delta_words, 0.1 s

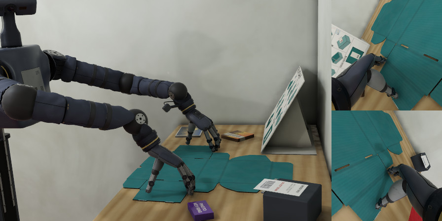R -22 491 1204, -10 98 -15, 99 11 6, 96, tips 15 -12 123, 21 106 124, 4 108 125, -13 107 122, -28 104 102. L 102 490 1623, 0 98 18, -80 -11 59, 96, tips 15 12 123, 21 -106 124, 4 -108 125, -13 -107 122, -28 -104 102. Base. Camera 510, -1 21 98, 100 6 0

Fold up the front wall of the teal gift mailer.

R left 35 down 2 away 9 tipleft 1t500500500i500499500m501497501r500500500 L left 33 down 2 away 9 tipleft 1i500501500m501503500 B500500500
